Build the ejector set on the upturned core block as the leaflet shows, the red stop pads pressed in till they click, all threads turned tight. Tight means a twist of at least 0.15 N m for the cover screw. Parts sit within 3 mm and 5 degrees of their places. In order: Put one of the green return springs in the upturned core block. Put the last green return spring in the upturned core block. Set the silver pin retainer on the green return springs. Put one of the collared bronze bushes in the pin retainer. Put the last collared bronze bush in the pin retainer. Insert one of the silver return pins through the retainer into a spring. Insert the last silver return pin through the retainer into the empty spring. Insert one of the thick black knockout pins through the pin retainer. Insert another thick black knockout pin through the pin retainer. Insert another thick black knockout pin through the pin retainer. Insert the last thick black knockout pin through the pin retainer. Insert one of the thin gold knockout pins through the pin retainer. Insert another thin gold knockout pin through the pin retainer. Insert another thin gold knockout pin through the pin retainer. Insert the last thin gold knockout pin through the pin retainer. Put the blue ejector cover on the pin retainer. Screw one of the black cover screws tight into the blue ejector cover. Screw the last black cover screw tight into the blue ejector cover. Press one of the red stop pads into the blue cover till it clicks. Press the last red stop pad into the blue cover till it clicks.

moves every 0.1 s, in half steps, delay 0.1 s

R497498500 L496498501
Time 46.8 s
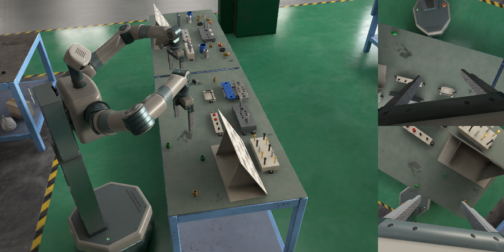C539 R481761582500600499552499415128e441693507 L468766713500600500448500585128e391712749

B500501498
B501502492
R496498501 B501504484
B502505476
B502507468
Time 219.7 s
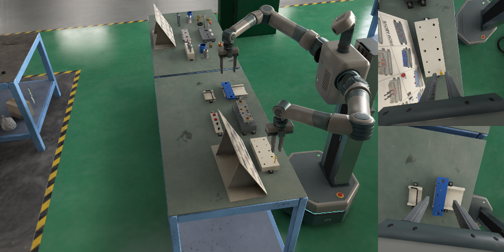C539 R552798766500600500599500514076e619718816 L599808574500600501599500512026e670731528

L503538497
L503520500
hold
hold
hold
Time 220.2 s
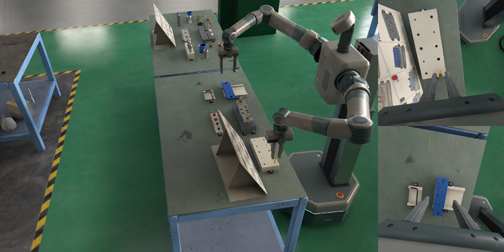C539 R552798766500600500599500514076e619718816 L599817573500600500599500513026e669734527

hold
hold
hold
L500498503
L501498504
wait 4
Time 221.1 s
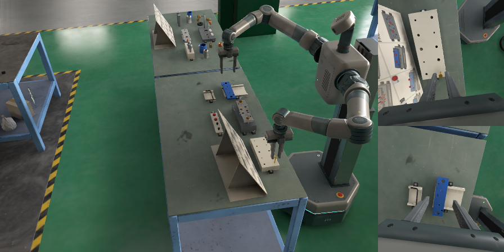C539 R552798766500600500599500514076e619718816 L599817573500600500599500513026e669734527

L501498502500500500474
hold
hold
hold
L503486500
L503464500e501484502
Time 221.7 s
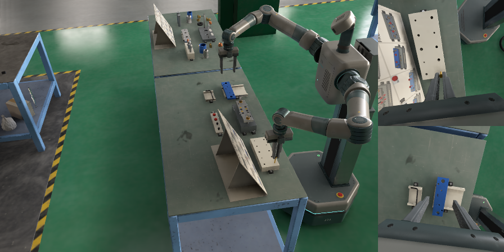C539 R552798766500600500599500514076e619718816 L599817574500600500599500513011e669734527

L501438502e503474503
L501416504e500468506
L497396518e492462509
L493378541e476444521
L484374573
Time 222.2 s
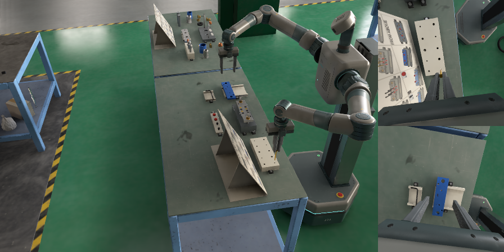C539 R552798766500600500599500514076e619718816 L598803575500600500599500513011e670730528

L477384605
L471408631
L469432650500500500500e398428578
L465454661e392434589
L463470665e390440599
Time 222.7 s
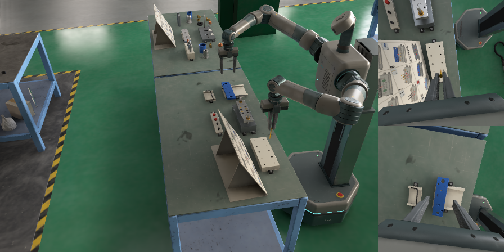C539 R552798766500600500599500514076e619718816 L593783597500600499599500513011e657716537

L462484666e388454606
L462496666e389464613
L462508666e393474620
L463516668e395482629
L463522665e402492631
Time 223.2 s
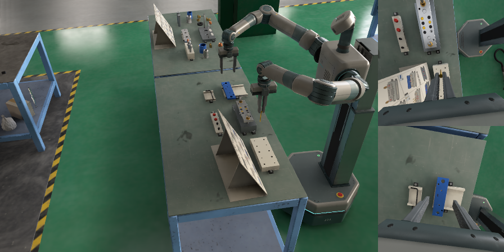C539 R552798766500600500599500514076e619718816 L585781630500600499599500513011e635706559

L462528660e407502634
L466534649e418510628
L470538633
L476538609
L482540582
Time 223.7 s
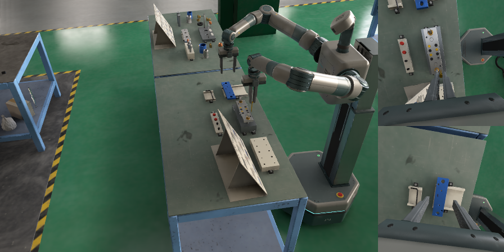C539 R552798766500600500599500514076e619718816 L577788661501600499599500513011e617705585

L488536553
L495532528
L498522510
L501512502
hold
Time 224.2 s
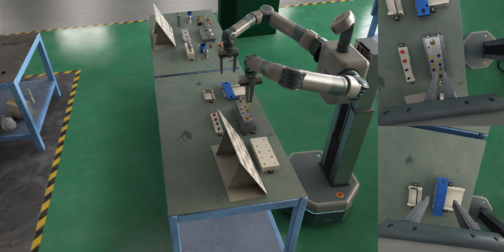C539 R552798766500600500599500514076e619718816 L575794670500600500599500513011e611709595

hold
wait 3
L502498496
L503500495
hold
hold
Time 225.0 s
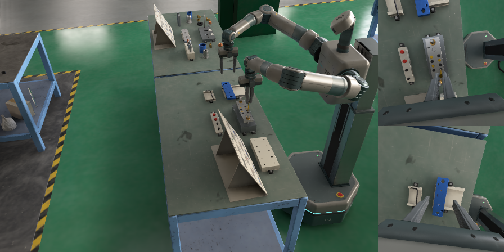C539 R552798766500600500599500514076e619718816 L575795670500600500599500513011e611709595

L503498497
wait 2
L503502500
L503506500
L503514500
L503520500
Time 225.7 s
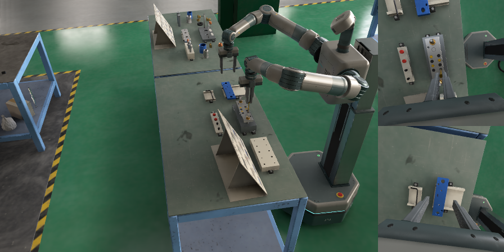C539 R552798766500600500599500514076e619718816 L575796670500600500599500513011e611710594

L502530499
L502538499
L502550499e488526508
L502558499
L503560497
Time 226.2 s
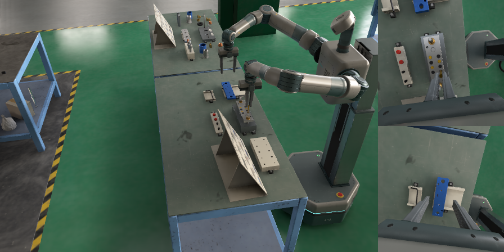C539 R552798766500600500599500514076e619718816 L575803670500600500599500513011e609713595

L502554499
L500544497
L502532499
L502516499
hold
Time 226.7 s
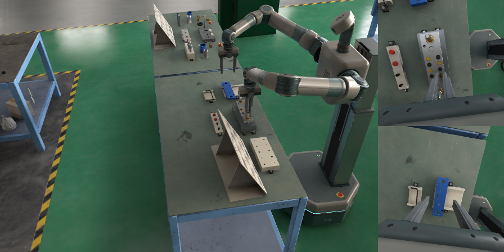C539 R552798766500600500599500514076e619718816 L575813670500600500599500513011e607718596

hold
hold
R503518492 L503478495500494500517
R504540486 L505456490500486500500
R504570478 L509430468500470500500
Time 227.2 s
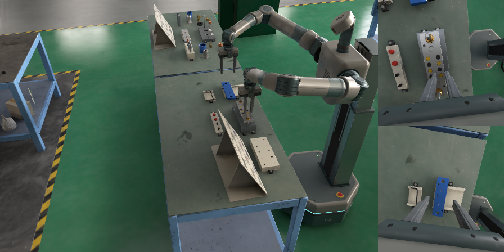C539 R552799766500600500599500514076e619718816 L575812670500600500599500514028e607719596

R505588472 L514416440500454500500
R506594471 L522418401500440500500e556442419
R506590471 L527428373500430500500e569448397
R506576473 L534446353500426500500e578458386
R506560479 L534458345500424500500e585474381
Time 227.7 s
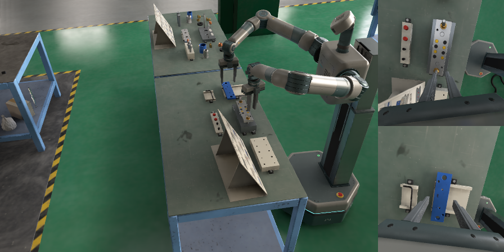C539 R553816761500600500599500514076e615725814 L578797654499600500588501548028e616709584

R504544486 L536472341500424500500e589486383
R503528492 L536482341500424500500e591498386
L536492344499426498500e592504393
R503506497 L536498349499430498500
R502500499 L532504363499436498500
